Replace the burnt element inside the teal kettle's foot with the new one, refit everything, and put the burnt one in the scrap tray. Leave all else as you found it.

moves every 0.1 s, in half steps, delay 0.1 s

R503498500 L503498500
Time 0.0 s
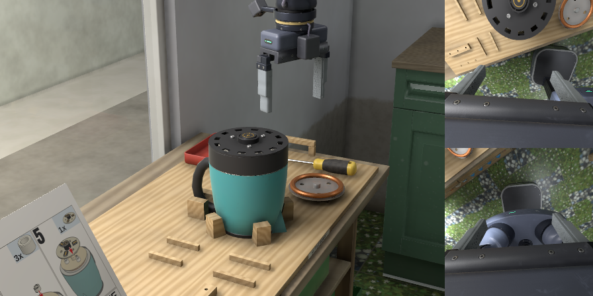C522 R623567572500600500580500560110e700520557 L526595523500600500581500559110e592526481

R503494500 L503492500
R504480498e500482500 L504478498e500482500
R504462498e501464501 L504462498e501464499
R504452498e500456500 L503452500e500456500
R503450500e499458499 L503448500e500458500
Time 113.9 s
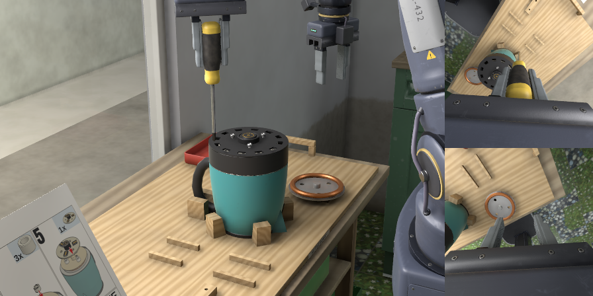C522 R554607598500600500580500560050e607509555 L490575513501600499401501489029e554511468

R459502450501490501500 L436500413
R447502437501486501500 L435500412
R440502427500482500500 L435500412
R435502423500482500500 L436502413
R432504423500482500500 L439502416
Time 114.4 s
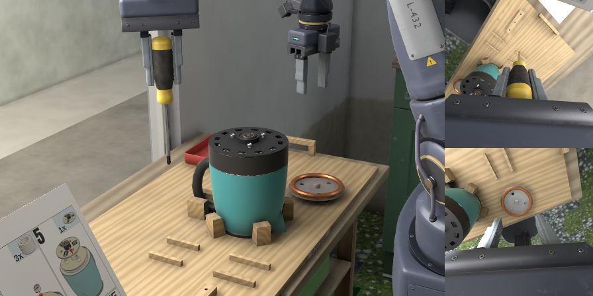C522 R541607582500600500572500569056e602509551 L472575489501600499401501489029e546512461

R434502424499482501500e452512466 L447500422
R434502421499482501500 L456500436
R437502424500482500500 L469500457
R435504426500482500500 L484498476
R435504426499482501500
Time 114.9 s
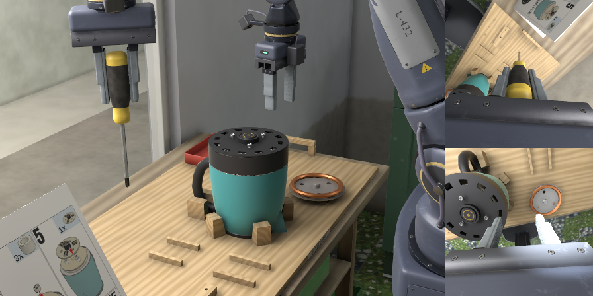C522 R522608562500600501560499580056e590513542 L460576472501600499401501489029e537516458

R438502428499484501500
R444502434500484500500
R460512452500488500500
R478522471499494501500
R493516490499498501500
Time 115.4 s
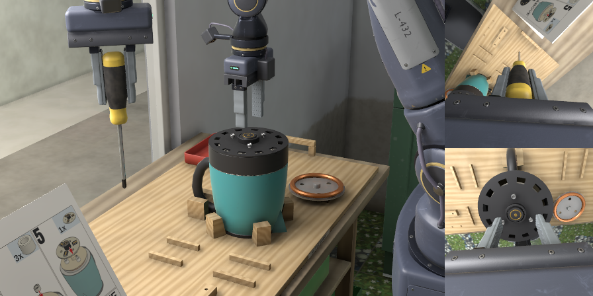C522 R507612544500600500548500588056e578519534 L460576472501600499401501489029e537516458

R499504499
hold
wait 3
R504498501 L504498501
R506498503
hold
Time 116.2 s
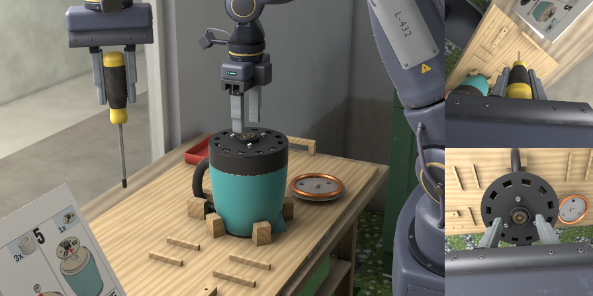C522 R507612544500600500548500588056e577519534 L460576472501600499401501489029e537516458

L504496501
hold
hold
R501512501
R501526501
R503528500
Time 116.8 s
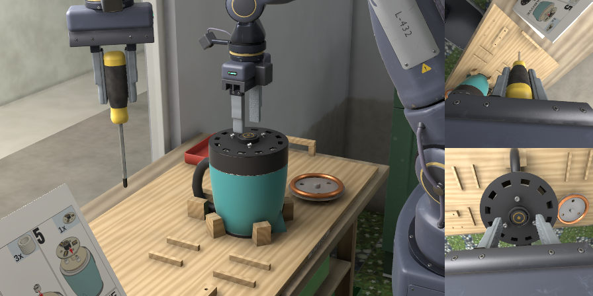C522 R507613544500600500548500588056e577520534 L460575472501600499401501489029e537516458

R503522500
R503514500
R503510500
hold
hold
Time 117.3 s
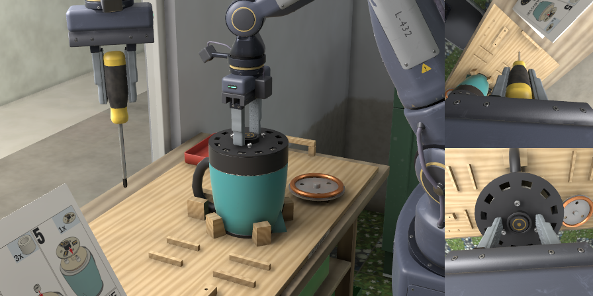C522 R507619544500600500548500588056e575521534 L460575472501600499401501489029e537516458

R503500503500500500478
hold
R503498500
hold
hold
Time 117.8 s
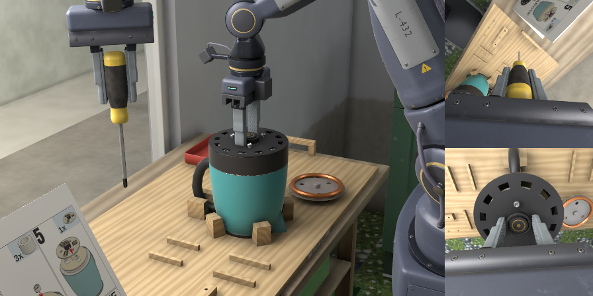C522 R507619545500600500548500588040e575521534 L460575472501600499401501489029e537516458

hold
hold
R501490501
R501484501
R503486500
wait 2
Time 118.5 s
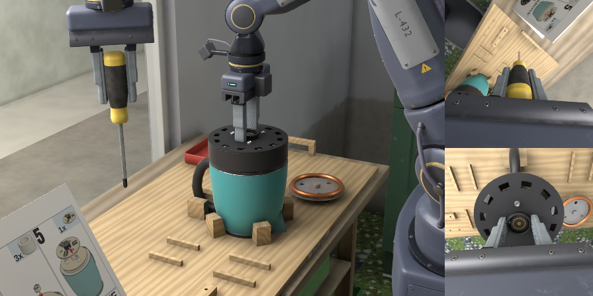C522 R507617544500600500548500588040e575521534 L460575472501600499401501489029e537516458

hold
R503480500
R503460500
R503446500
R500446497e514492494
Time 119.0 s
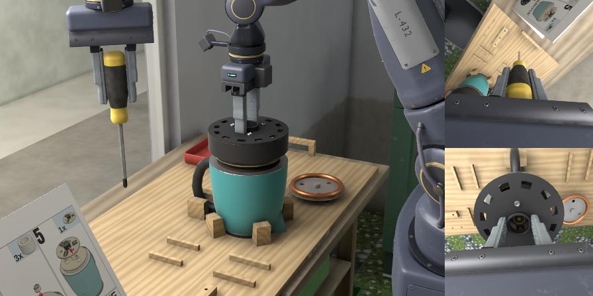C522 R507612544500600500548500588040e577520534 L460575472501600499401501489029e537516458

R485454486
R468468473
R446482458
R430494446
R424500437
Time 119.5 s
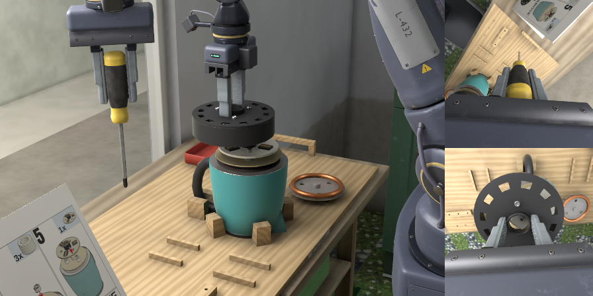C522 R498603537500600500548500588040e575521531 L460575472501600499401501489029e537516458

R424504437
R426516439 L504498501
R427532443
R440554452
R455574463
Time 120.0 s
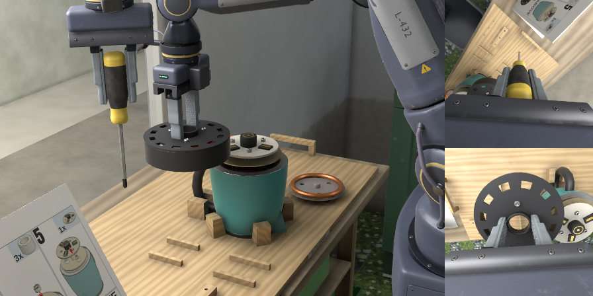C522 R478608521501600500548499588040e557540524 L460576472501600499401501489029e537516458

R472588477
R487594488
R494598495
R497600497
R499590499
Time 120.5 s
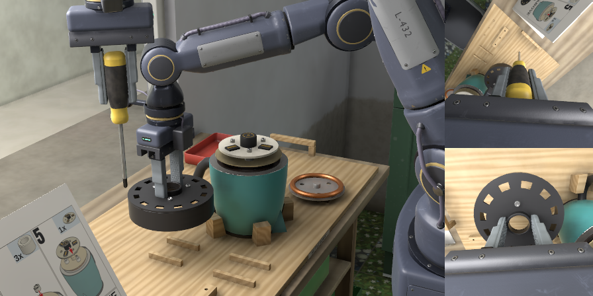C522 R471637516500600500548500588040e547559521 L460575472501600499401501489029e537516458

R500580497
R501562499
R503544500
R503528500
R503518500500500500518
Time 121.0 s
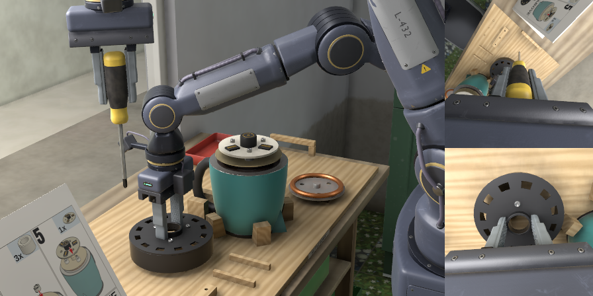C522 R471653515500600500548500588040e545566520 L460575472501600499401501489029e537516458

R501506501
hold
hold
hold
hold
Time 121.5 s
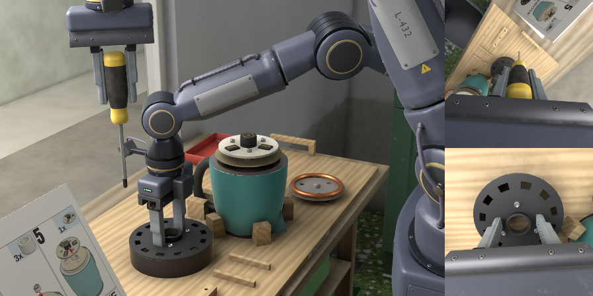C522 R471654515500600500548500588058e544568521 L460576472501600499401501489029e537516458

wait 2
R503476500
R504452501e510476495
R504424501e513464495
R504406501
R506394503
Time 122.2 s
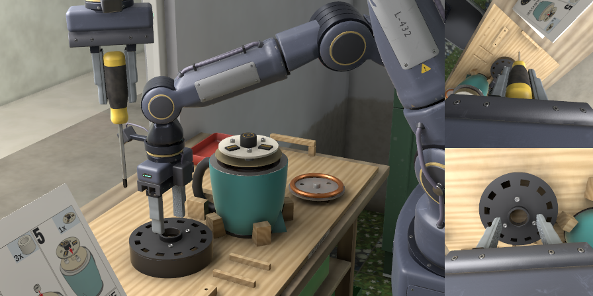C522 R471645515500600500548500588058e546563520 L460575472501600499401501489029e537516458

R512394508500500500486
R526396519
R543408533
R564430546
R578454557
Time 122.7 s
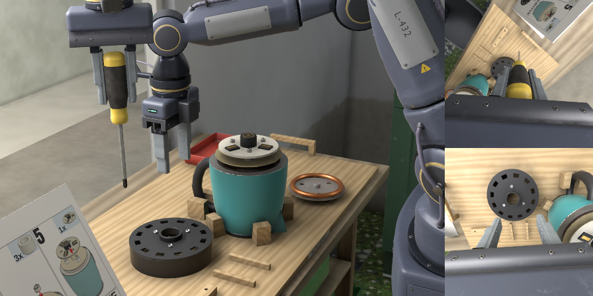C522 R476618519500600500548500588058e553546522 L460576472501600499401501489029e537516458

R588476567
R590494568e560434524
R587504565
R583504561500500500500
R565504550
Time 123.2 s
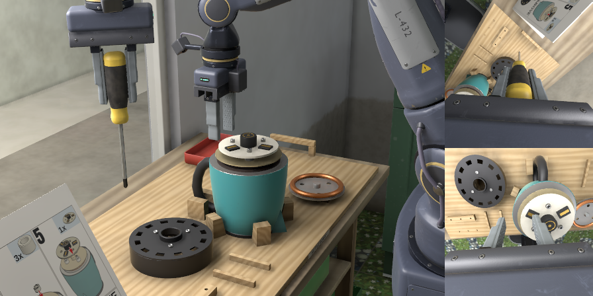C522 R499613538500600500548501588044e573522531 L460575472501600499401501489029e537516458

R549502538
R527502518
R511500505
hold
hold
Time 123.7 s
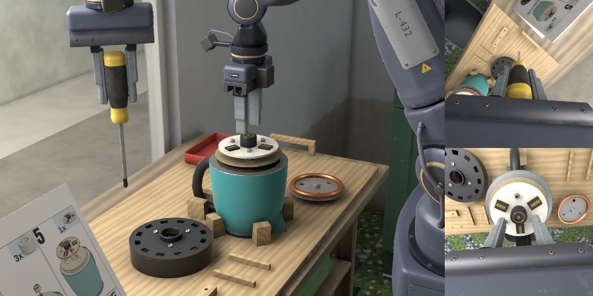C522 R508613544500600500548500588044e578519534 L460575472501600499401501489029e537516458

R501510501
R501522501
R501524499
R501518499500502500500
R503512500
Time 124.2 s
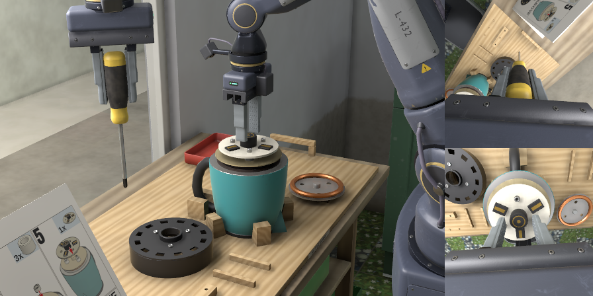C522 R508617544500600500548500588044e576520533 L460576472501600499401501489029e537516458

R503510500
hold
hold
R501498501500500500480
hold
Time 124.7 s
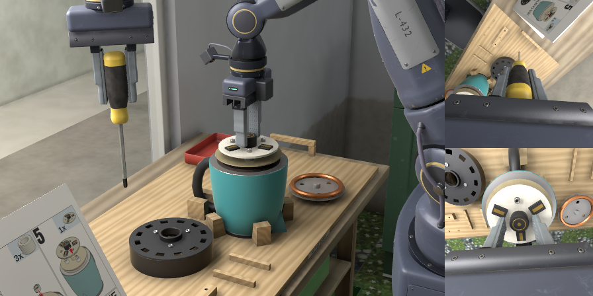C522 R508619544500600500549500587044e575521533 L460575472501600499401501489029e537516458

hold
hold
hold
hold
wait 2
R504480501
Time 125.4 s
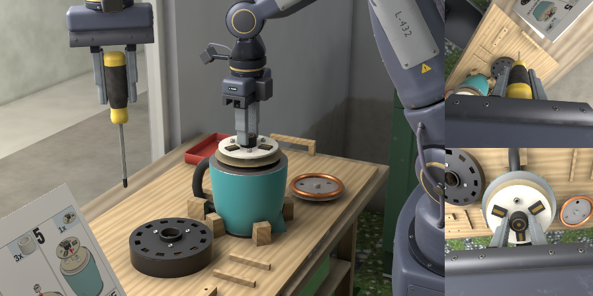C522 R507619544500600500549500587031e575521533 L460575472501600499401501489029e537516458

R504462504
R506458522
R508466544
R514482570
R517494593
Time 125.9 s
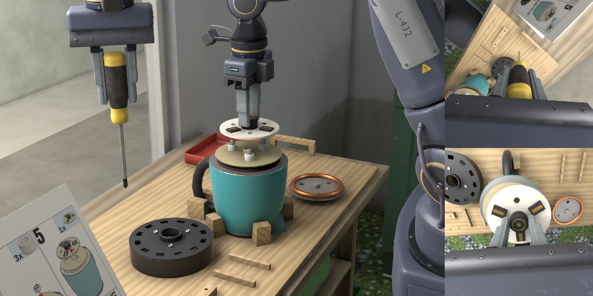C522 R508611551500600500549500587031e578519536 L460575472501600499401501489029e537516458

R519498603
R519498603e496508540
R519504600
R517514598
R516534591
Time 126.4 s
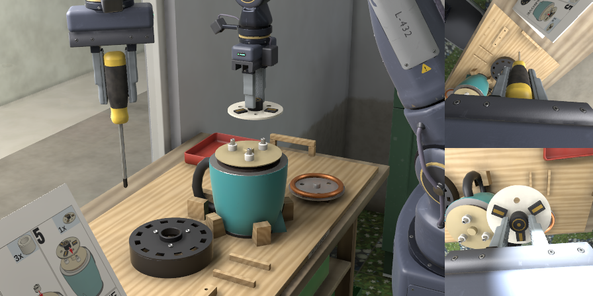C522 R513613580500600499549500587031e577521550 L460575472501600499401501489029e537516458

R515556580
R510576556
R507590534
R505598515
R504600504
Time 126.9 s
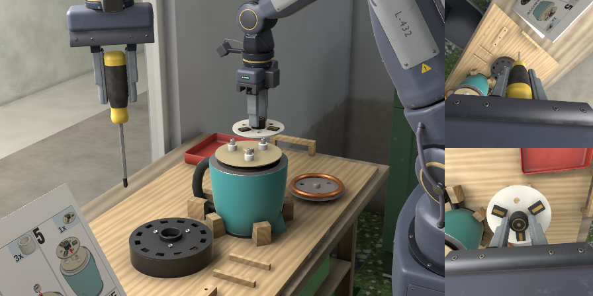C522 R515632594500600500549500587031e571528559 L460575472501600499401501489029e537516458

R503594500
R503586500
R503566500
R503548497
R501528499
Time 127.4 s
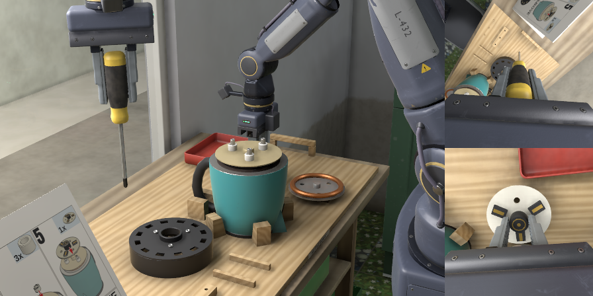C522 R515656594500600500549500587031e561541564 L460575472501600499401501489029e537516458

R501516499500500500515
R503508500
hold
hold
hold
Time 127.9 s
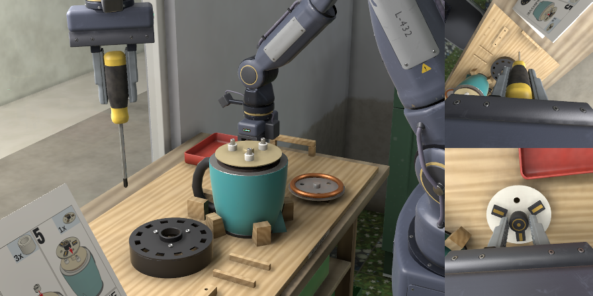C522 R515658594500600500549500587042e560543564 L460575472501600499401501489029e537516458

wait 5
R500498497
hold
hold
hold
R501480501
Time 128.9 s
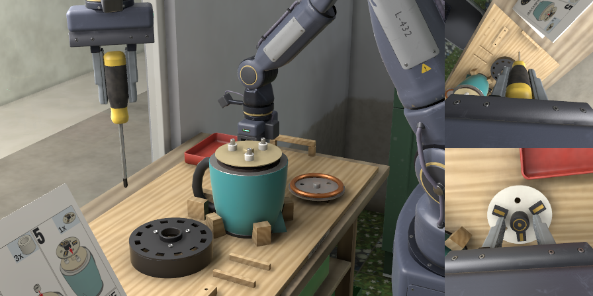C522 R515658594500600500549500587046e560543564 L460575472501600499401501489029e537516458

R501458501
R503434500e518466481
R501418499e523460478
R500408497
R501402496
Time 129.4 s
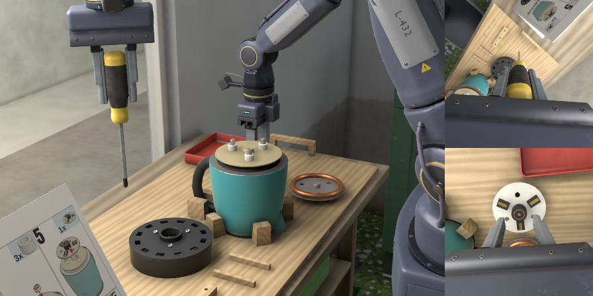C522 R515645594500600500549500587046e564536561 L460575472501600499401501489029e537516458

R498402484
R492408471500500500482
R484422450
R479440431
R475464416
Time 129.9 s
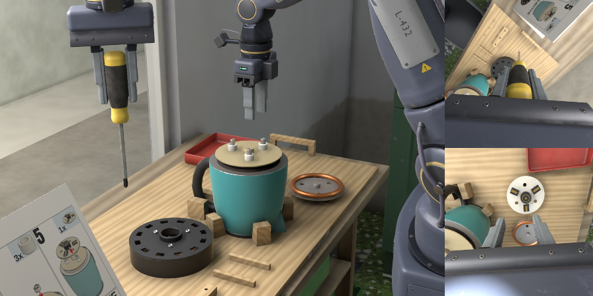C522 R513621588500600500549500587046e573525554 L460575472501600499401501489029e537516458

R472482408
R471498405500498500500
R473506406
R475510410
R475508419e482512455
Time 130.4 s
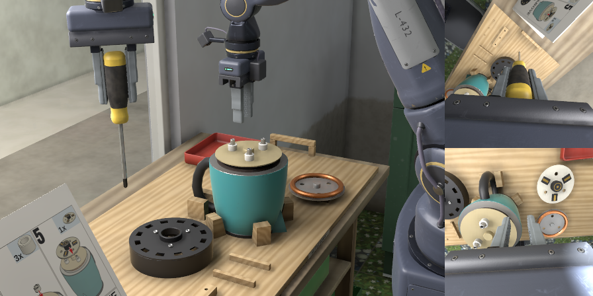C522 R505617563500600500548500588028e572523543 L460575472501600499401501489029e537516458

R480506434
R487502455
R496500477
R501500493
hold
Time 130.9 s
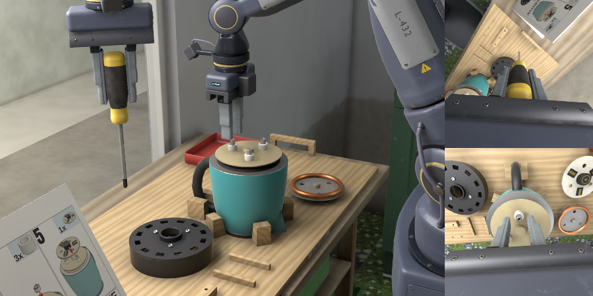C522 R500618548500600500548500588028e570525534 L460576472501600499401501489029e537516458

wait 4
R503498503
hold
hold
hold
R504512501
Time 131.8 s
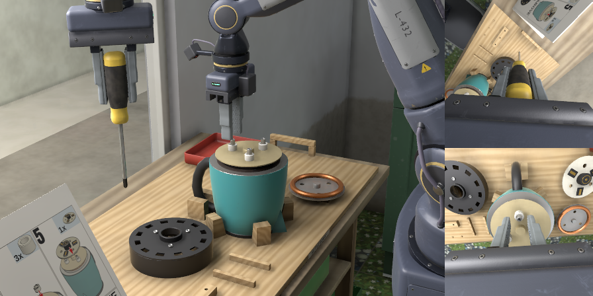C522 R500618548500600500548500588028e569525535 L460575472501600499401501489029e537516458

R504524501
R503526500
R503518500
R504514501
R504510501
